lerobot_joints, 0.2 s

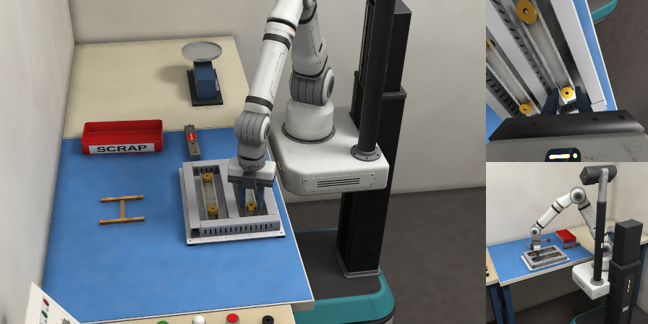R joints -59 22 113 0 44 169, 303 405 896, 0 0 -100, -94 34 0, 32. Torso joints 431. Base. Camera 529 1731 1959, -12 -81 -57, -99 15 0
{"j1.pos": -59.0, "j2.pos": 22.2, "j3.pos": 113.4, "j4.pos": 0.0, "j5.pos": 44.4, "j6.pos": 168.6, "grip.pos": 29, "t1.pos": 430.9, "forward.pos": 0.0, "left.pos": 0.0, "turn_left.pos": 0.0}

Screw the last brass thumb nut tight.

{"j1.pos": -59.0, "j2.pos": 22.2, "j3.pos": 113.3, "j4.pos": 0.0, "j5.pos": 44.4, "j6.pos": 157.2, "grip.pos": 36, "t1.pos": 430.8, "forward.pos": 0.0, "left.pos": 0.0, "turn_left.pos": 0.0}
